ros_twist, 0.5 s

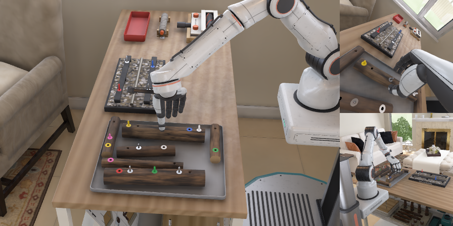R 625 123 88, -1 0 -100, -1 -100 0, 57, tips 21 27 176, 30 105 178, 6 106 178, -18 107 173, -39 109 155. Base. Camera 516 1390 1072, 5 -80 -60, -100 -8 2

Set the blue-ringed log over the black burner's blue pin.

twist: {linear: {x: 0.002, y: 0.002, z: -0.022}, angular: {x: 0.00, y: 0.00, z: 0.00}}
gripper: {position: 0.057}
thumb: {thumb_x: 0.000, thumb_y: 0.000, thumb_z: 0.000}
index: {index_x: 0.000, index_y: 0.000, index_z: 0.000}
middle: {middle_x: 0.000, middle_y: 0.000, middle_z: 0.000}
ring: {ring_x: 0.000, ring_y: 0.000, ring_z: 0.000}
little: {little_x: 0.000, little_y: 0.000, little_z: 0.000}
cmd_vel: {linear: {x: 0.000, y: 0.000}, angular: {z: 0.000}}
